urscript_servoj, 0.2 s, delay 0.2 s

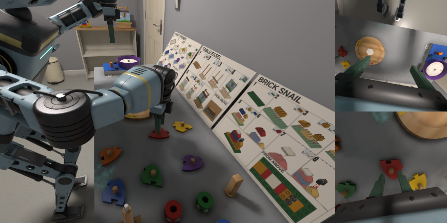R joints 117 45 -87 87 87 -90 76, 578 -288 58, 0 -1 -100, 57 82 -1, 36. L joints 144 25 -77 99 116 -108 81, 431 86 314, 0 0 -100, 0 100 0, 110. Torso joints 354. Base. Camera 435 -776 488, 27 77 -58, 96 -29 7
servoj([2.0362, 0.7916, -1.5187, 1.5179, 1.5121, -1.5729, 1.3278]) # right
rq_move(172) # right
servoj([2.5178, 0.4391, -1.3469, 1.7345, 2.0224, -1.8797, 1.4111]) # left
rq_move(0) # left
set_torso([0.354])
set_base([0.000, 0.000, 0.0000])

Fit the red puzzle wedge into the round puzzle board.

servoj([1.9969, 0.7917, -1.5254, 1.5177, 1.4858, -1.5355, 1.3286]) # right
servoj([2.5169, 0.4375, -1.3464, 1.7337, 2.0215, -1.8806, 1.4122]) # left
